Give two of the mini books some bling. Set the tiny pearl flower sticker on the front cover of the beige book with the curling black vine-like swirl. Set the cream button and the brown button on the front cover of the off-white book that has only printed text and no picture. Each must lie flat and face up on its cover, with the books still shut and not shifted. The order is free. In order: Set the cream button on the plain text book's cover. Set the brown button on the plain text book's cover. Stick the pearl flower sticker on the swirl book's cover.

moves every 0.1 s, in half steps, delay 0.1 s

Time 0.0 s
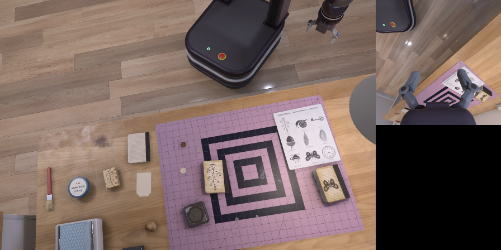C571 R588719397500600500581500441070e576670420

hold
R499500496500502500500
R497500491499504499500
R492500477497512497500
R483500458495524494500
R474500434492536491500
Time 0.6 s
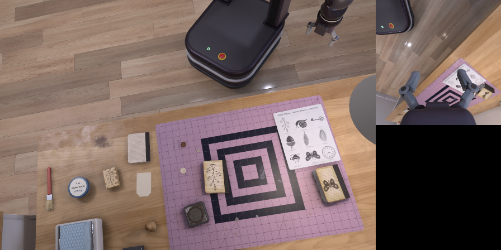C571 R587719394502600498577498436070e575670418

R464498411489548488500
R453496399489554485500
R445496396488558484500
R439494396488558484500
R436494399488558484500
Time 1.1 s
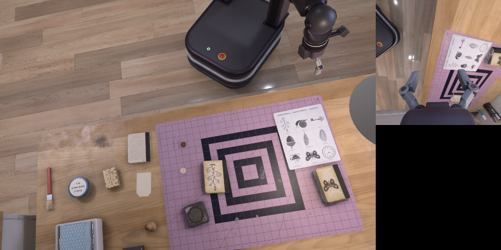C571 R573718365511598484531481407070e560670397

R430492401488556484500
R426492405489554483500
R421490409489554483500
R416490412489554483500
R411488416488552481500
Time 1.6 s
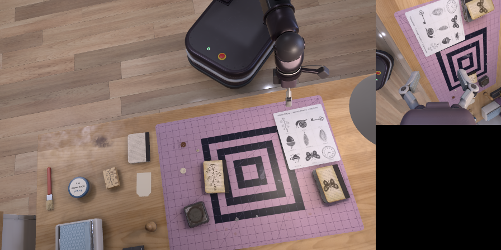C571 R555716341515594469482472406070e545670383

R410488420488550481464
R408488424489550480500
R404488428489548480500
R399486432488546481500
R398486437488546481500
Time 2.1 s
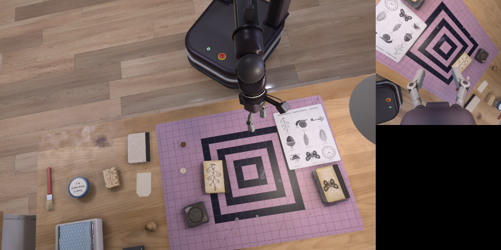C571 R529713320514587454436472428047e524670369

R396486441489546480500
R393486444489546480500
R392484448487544480500
R391484453487542480500
R394484459488540481500
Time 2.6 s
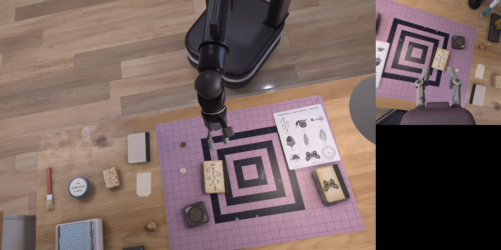C571 R497708303507579439406484469034e496670358

R398486464488538481500
R408486471489532483500
R422488477491526487500
R441490484493520490500
R459494489495514491500
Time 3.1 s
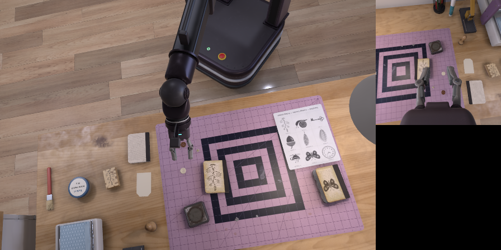C571 R475705295501572431400497495034e481670354

R473496495496510496500
R487498498
R497498500
R499500499500500500500
R500500500
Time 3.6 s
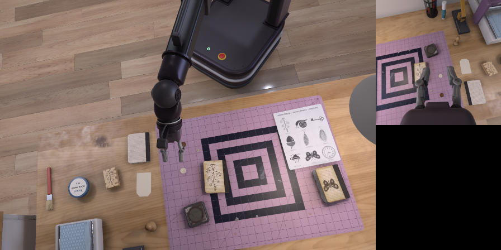C571 R470705294499571429400500501034e476670353

hold
hold
R500502500
R500510500e500510500
R500522500e500522500
R500532500e500532500
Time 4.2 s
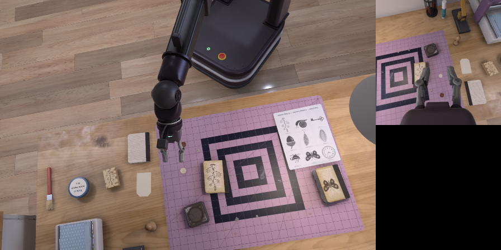C571 R470707294499571430400500501034e476672353

R500540500e499538499
R500548500e500542497
R500558500e499544493
R500556500e500544494
R500552500e500544497
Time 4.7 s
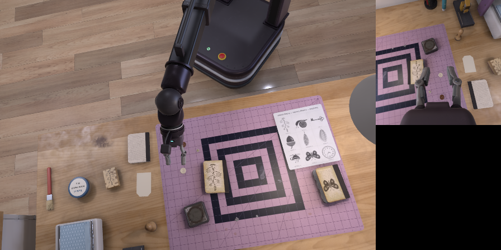C571 R470718294499572431400500501034e476682353

R500552500e500544497
R500552500e500544497
R500552500e500544500
R500550500e500544500
R500550500e500544500
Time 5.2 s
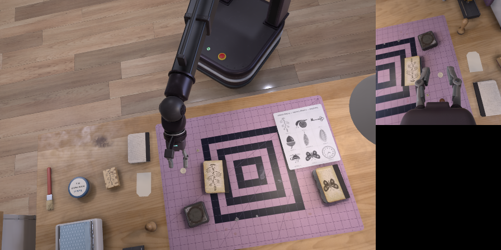C571 R470732294499572431400500501034e476697352

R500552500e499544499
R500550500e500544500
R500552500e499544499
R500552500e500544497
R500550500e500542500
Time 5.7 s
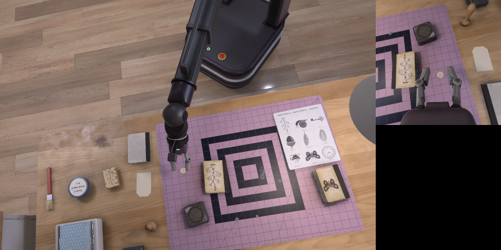C571 R470744294499572431400500501034e476709352

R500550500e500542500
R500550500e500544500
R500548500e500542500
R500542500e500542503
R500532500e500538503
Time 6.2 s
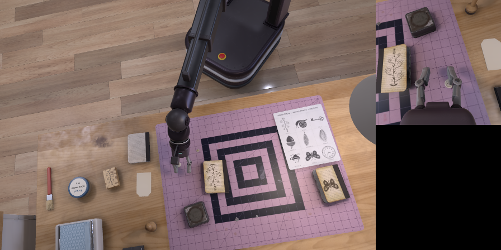C571 R470755294499572430400500501034e476719353

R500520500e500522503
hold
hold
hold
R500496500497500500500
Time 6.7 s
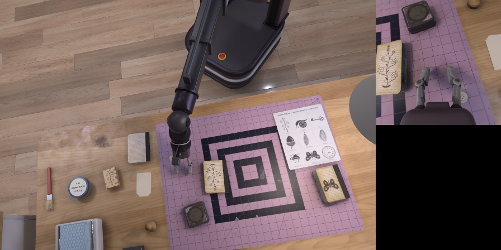C571 R470759294499571430400500501034e476724353

R497490503492500500500
R490478512482500501500
R481470526477500502500
R463480548
R450498558499500499500
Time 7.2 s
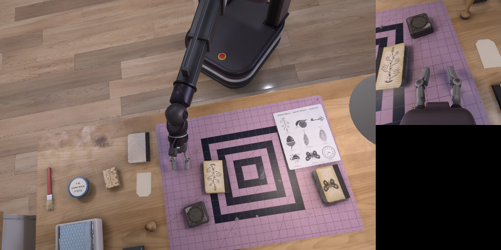C571 R465754300499561421400500502034e473724363

R460514545510500499500
R478526523518500499500
R491524508518500499500
R496516501514500501500
R500510500
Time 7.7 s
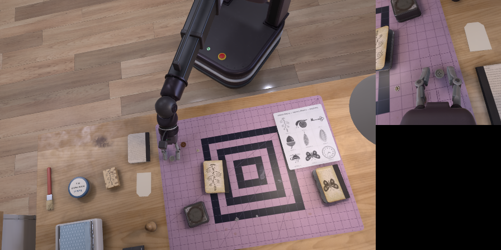C571 R459759307499571429400500501034e467724365

R501504499504500502500
R500502500503500500500
hold
hold
hold
R499504501503500500495
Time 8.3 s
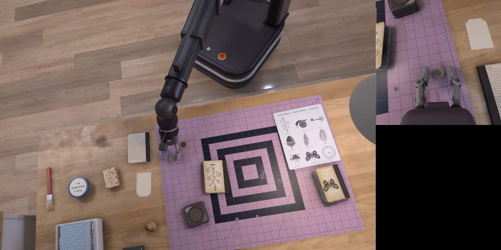C571 R459760307499572431400500501034e467724364

R497510500507500499500
R497510500507500499500
R500506500506500500500
R500502500
hold
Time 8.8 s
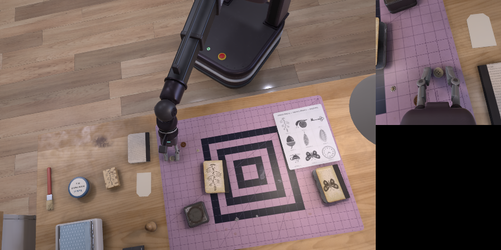C571 R459761307499575434400500501029e467725363

hold
R500502500501500499490
hold
hold
hold
R504502499501500499496
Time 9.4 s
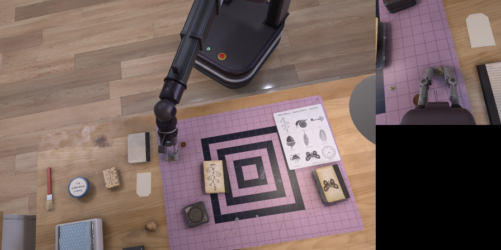C571 R459761307499575434400500502021e467725363

hold
hold
hold
R501498499497500500500
R500492500493500501500
R494478503482500501500
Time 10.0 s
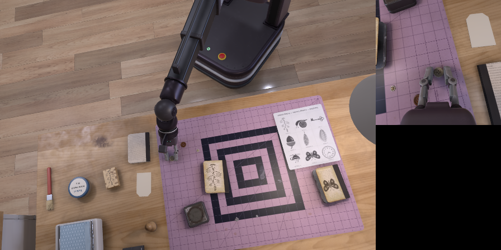C571 R459761307499574433400500502021e467725364

R484464506473500500500
R453464511473500500500
R420472514479500501500
R402484515
R400496516
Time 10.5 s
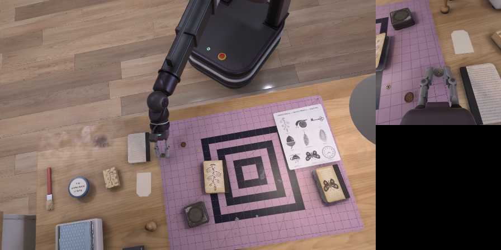C571 R449754309499560420400500502021e459725371

R412508514508500500500
R426518511516500499500
R453524505518500499500
R477524502517500501500
R492520500514500501500
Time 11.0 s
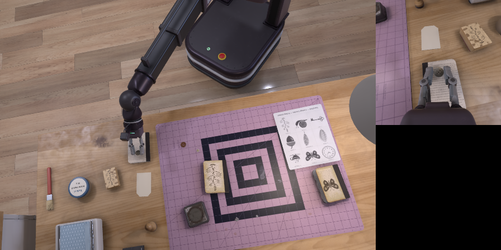C571 R427756312499566425400500501021e439724371

R497514500510500499500
R500506500506500500500
R500502500503500500500
hold
hold
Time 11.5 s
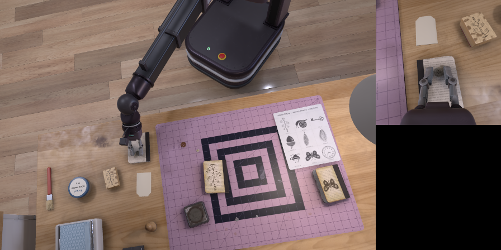C571 R426760312499572431400500501021e438724368

hold
R500500500500500500513
hold
hold
hold
hold
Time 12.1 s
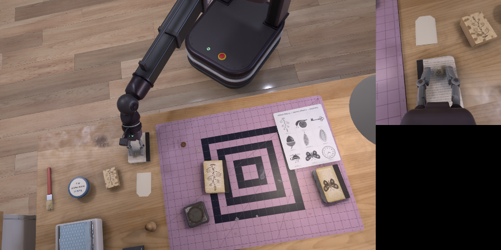C571 R426760312499572431400500501034e438724368

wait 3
R500496500496500501500
R504488502490500501500
R518476505482500501500
R535468508475500499500
R566474515480500499500
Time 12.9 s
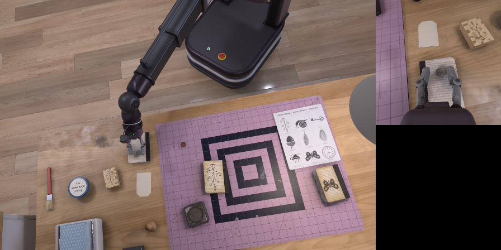C571 R428757312499567425400500501034e440724371

R593486518490500501500
R608494517496500501500
R607498518
R604502518501500499500
R597508516506500500500
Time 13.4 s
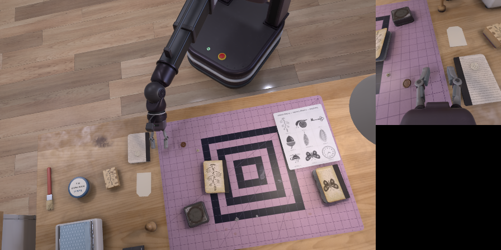C571 R452753317499559419400500501034e462724380

R573518511514500501500
R545526505520500498500
R521524499520500498500
R507518499516500499500
R501510499
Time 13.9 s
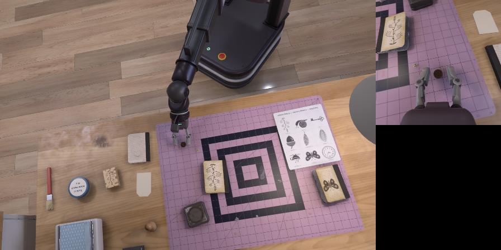C571 R469758319498570428400500502034e477724378

R500504500504500499500
R500502500
hold
hold
hold
R500504500504498502495
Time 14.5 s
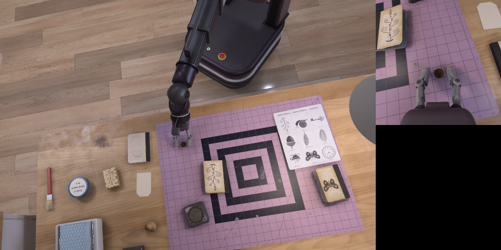C571 R469760319499572430400500502034e477724378

R500508503508500500500
R500508500507500499500
R500504500506500500500
R500502500
hold
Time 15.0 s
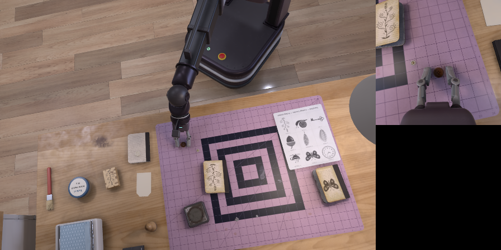C571 R469761320499575434400500502029e477724376

hold
R500500500500500500490
hold
hold
hold
R500500500500500500496
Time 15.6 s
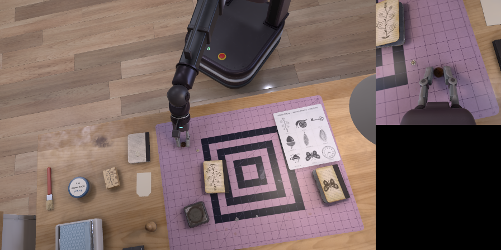C571 R469761320499576435400500502021e477724376

hold
hold
R500496500496500498500
R499490501492500500500
R494478503480500502500
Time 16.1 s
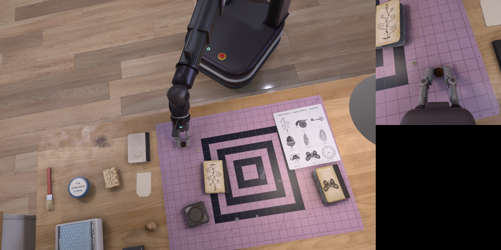C571 R469760320499574432400500502021e477724377

R483468505473500500500
R450468508475500499500
R419472510479500501500
R402484509
R396494509
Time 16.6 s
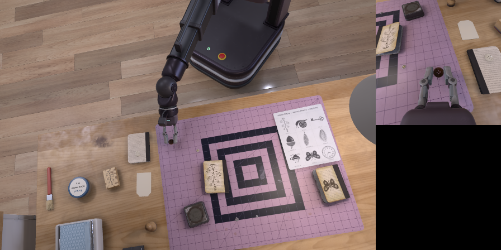C571 R453753322499559419400500502021e463724385

R396500506
R401502508
R412510508508500500500
R428520504516500499500
R455524501518500499500
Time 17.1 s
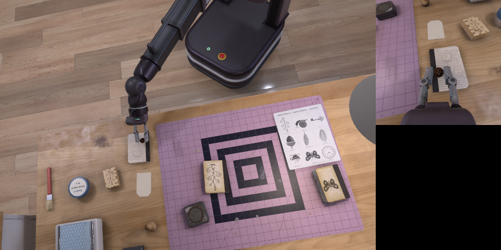C571 R428755323499563423400500501021e441724383

R479522501517500501500
R492516500514500501500
R499512499511502500500
hold
R500502500503500500500
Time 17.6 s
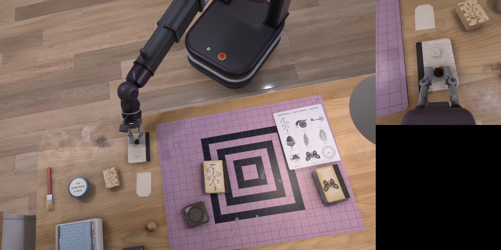C571 R425759323499572430400500502021e438724379

hold
hold
hold
R500500500500500500513
hold
hold
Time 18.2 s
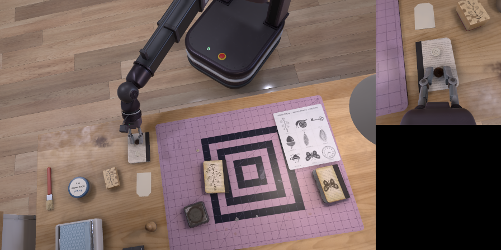C571 R425760323499572431400500501021e438724379

hold
hold
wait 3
R500494500497500500500
R501490501492500500500
R508480500483496499500
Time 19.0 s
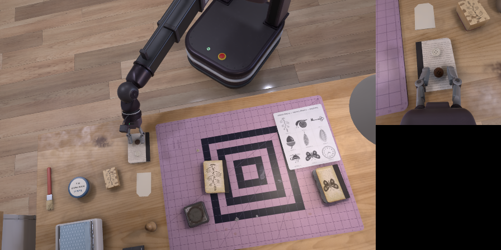C571 R425759323499571430400500501034e438724380

R521472499477488499489
R548472493480478499500
R577480489486472499500
R593490482494468500500
R597496481499466499500
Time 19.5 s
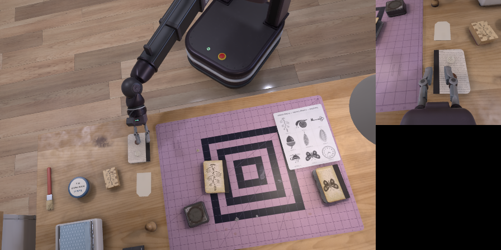C571 R438753322513559420401500484023e445724382

R598500482500466500500
R598500482500466500500
R598500482500464500500
R597502481500464500500
R590506482504468502500
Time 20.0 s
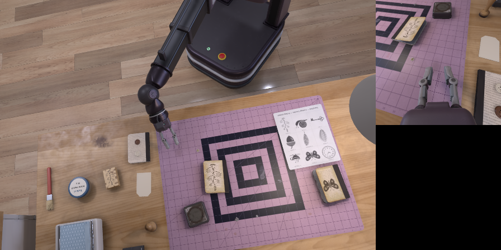C571 R466753317538559429412499453023e458724374

R583512483508470503500
R560520488512480508500
R534524493514490509500
R516520496512496510500
R504516499510498507500
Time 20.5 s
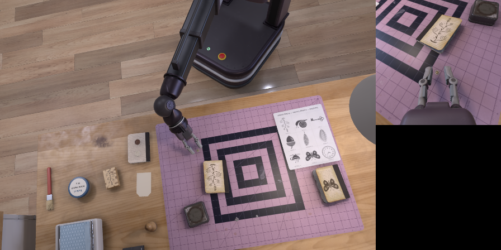C571 R482757314547567442422500437023e467724366

R500508500507500505500
R500504500
hold
hold
hold
R501506499503500503492
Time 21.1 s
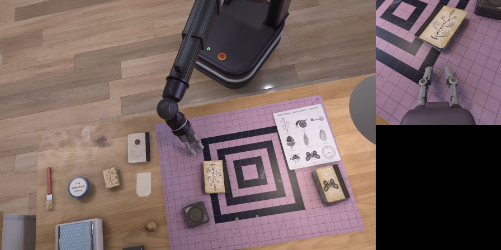C571 R483759314544572446422500437023e469724364

R503510500507502505500
R501508499506502503500
R500506500503500503500
hold
hold
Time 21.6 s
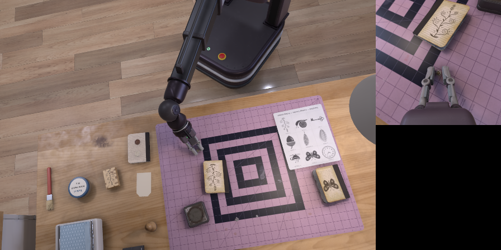C571 R483761313541575448422500437015e470724363

R500500500500500500494
hold
hold
hold
hold
